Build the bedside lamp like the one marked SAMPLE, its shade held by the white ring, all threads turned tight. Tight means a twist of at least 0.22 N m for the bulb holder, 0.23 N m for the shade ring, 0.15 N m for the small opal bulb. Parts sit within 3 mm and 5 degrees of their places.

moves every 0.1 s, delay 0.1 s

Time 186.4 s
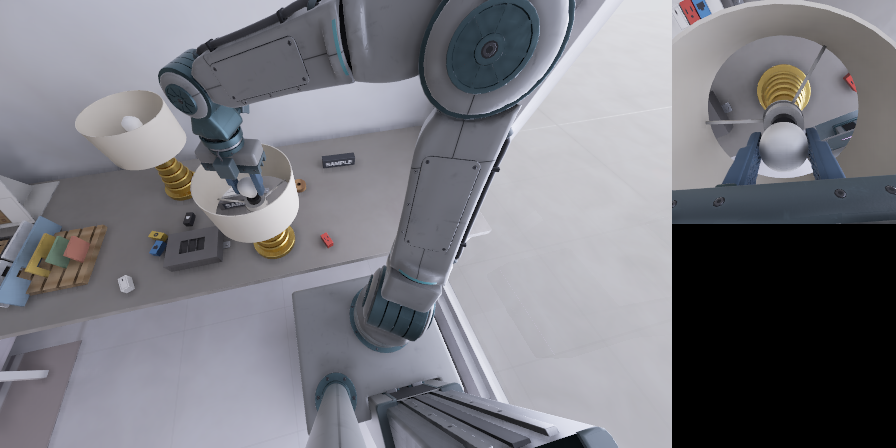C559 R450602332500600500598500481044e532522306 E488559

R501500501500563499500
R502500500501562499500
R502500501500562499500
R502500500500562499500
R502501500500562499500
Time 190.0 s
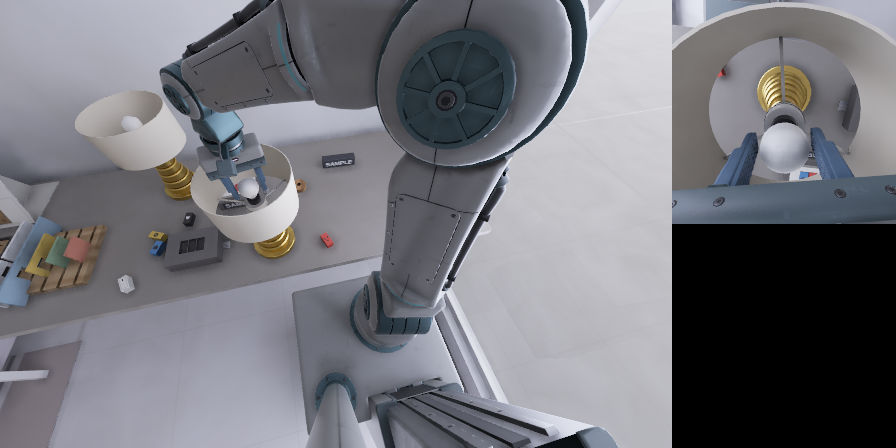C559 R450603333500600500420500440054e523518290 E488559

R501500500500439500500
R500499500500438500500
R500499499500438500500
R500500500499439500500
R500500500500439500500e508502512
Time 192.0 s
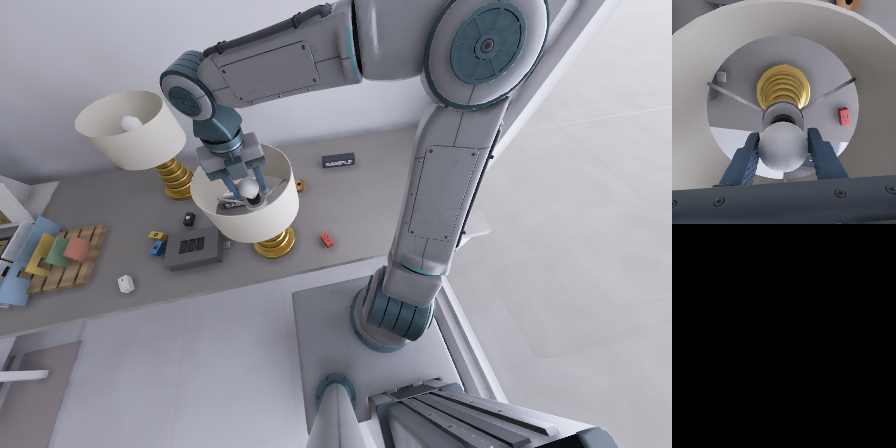C559 R450602332500600500590500543045e536527318 E488559

R501500500500501500497
hold
R501500500500500500497
R501500500500513500500
R501500500500536500500
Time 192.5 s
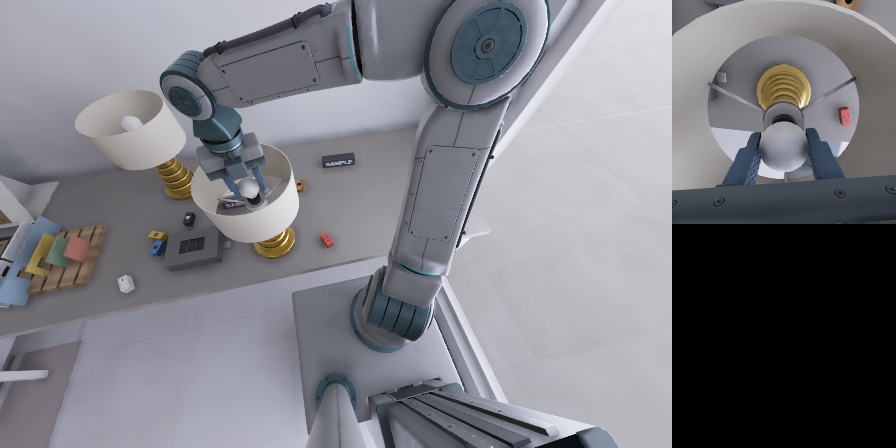C559 R451602332500600500590500543044e536527317 E488559

R501500500500555500500
R501500500500562499500
R501501501500563499500
R501501501500563499500
R501501501500563499500
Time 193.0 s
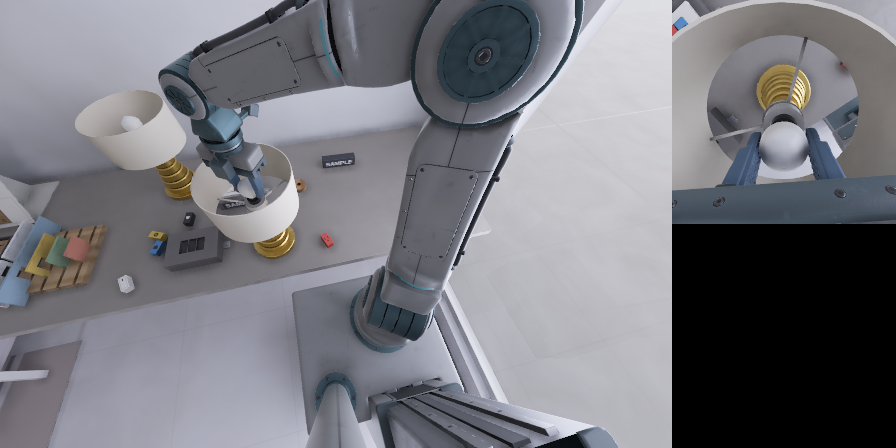C559 R450603332500600500591500459044e530521301 E488559

R502501501500563499500
R502501501501563499500
R502501501501563499500
R502501501500563499500
R502501500500563500500
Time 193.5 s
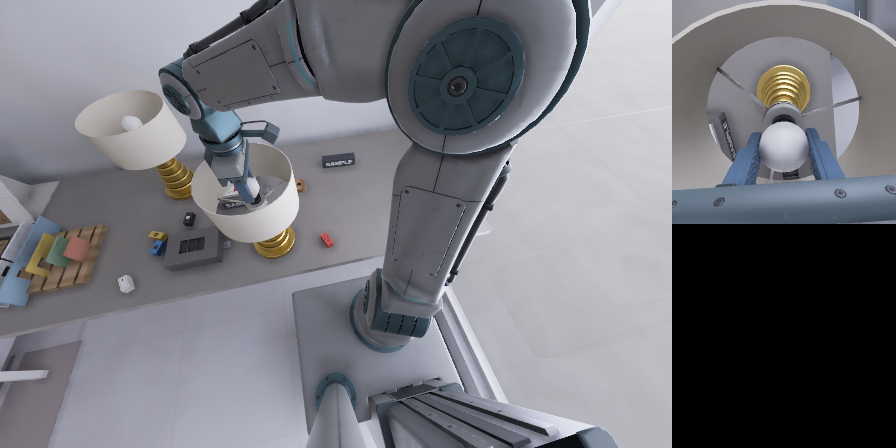C559 R450603332500600500505500400044e524519292 E488559

R502501500501563500500
R502501500501563499500
R502501500500563499500
R502501500500563499500
R501501500500563499500
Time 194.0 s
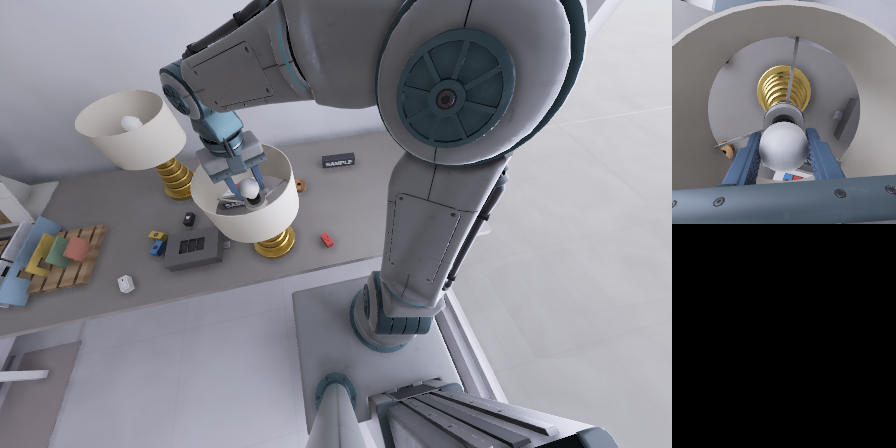C559 R450603333500600500413500451044e522518289 E488559

R501501500500562499500
R501501500500562499500
R501500500501563499500
R500500501501558499500
R500500501500548500500
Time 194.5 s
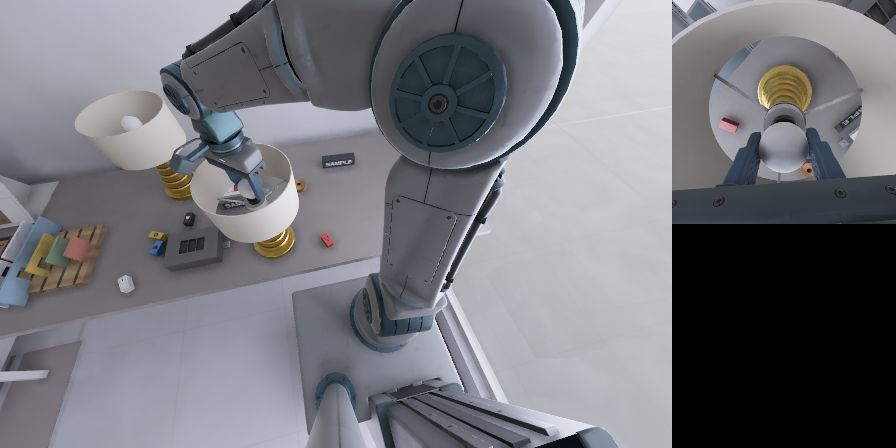C559 R450603333500600500423500563045e521518288 E488559

R500500500500536500500
R500500500501526500500
R499500500501516500500
R500500501500508501500
R500500501
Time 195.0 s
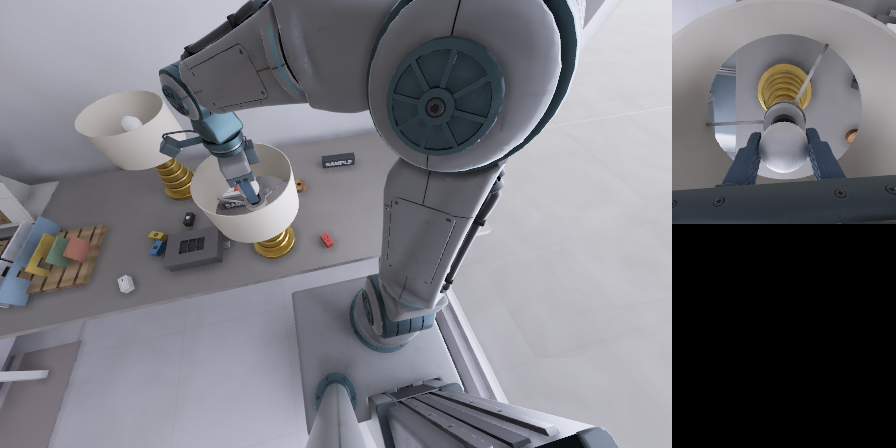C559 R450603333500600500460500592044e521518287 E488559

R500500501500501500500
hold
hold
R500500501500501500510
hold
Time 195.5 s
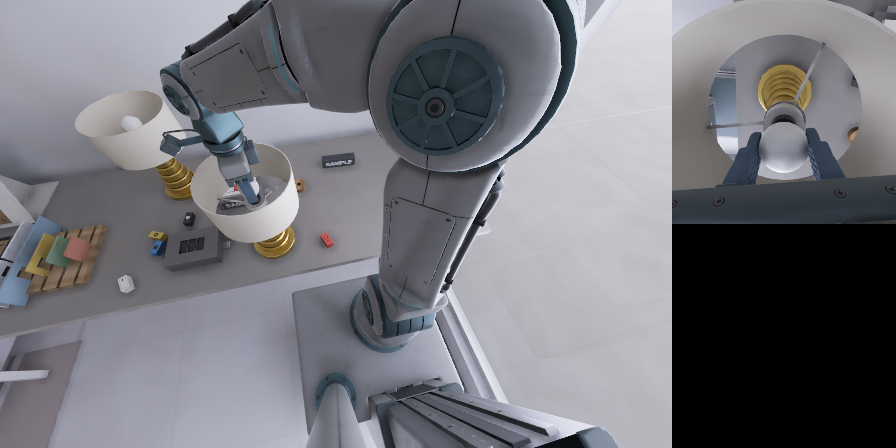C559 R450603333500600500462500593049e521518288 E488559

R500500500500500500500
hold
R500492499
R500479500
R500465500
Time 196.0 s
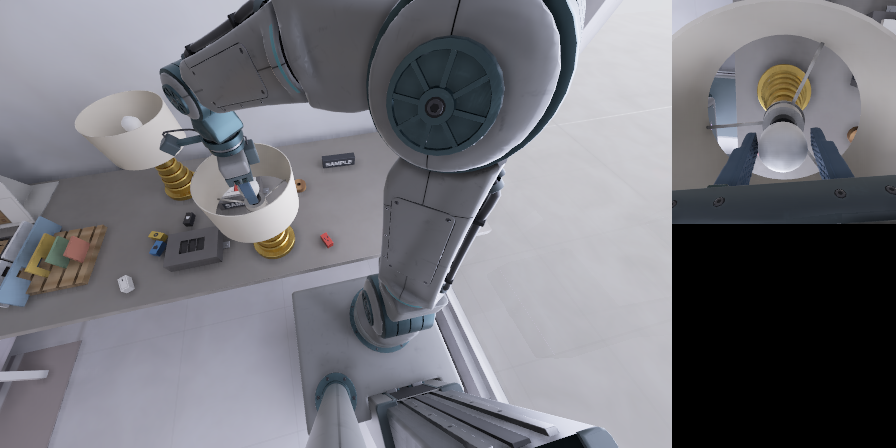C559 R450602333500600500463500593054e521518287 E488559

R500455500
R503452499500498500500
R508455495500494500500
R514457490500488500500
R520456485500483500500
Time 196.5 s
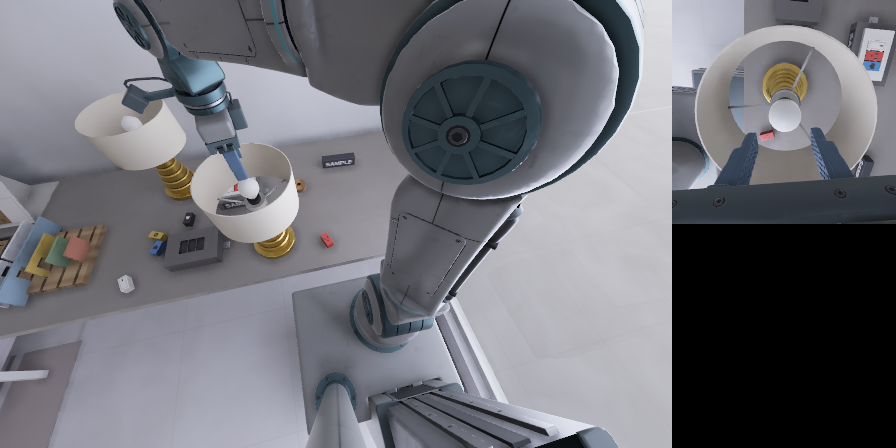C559 R452579331500600500457500590054e523517277 E488559

R521460484499482500500e503499467
R517469487499486500500
R510482493500491499500
R504492497
hold
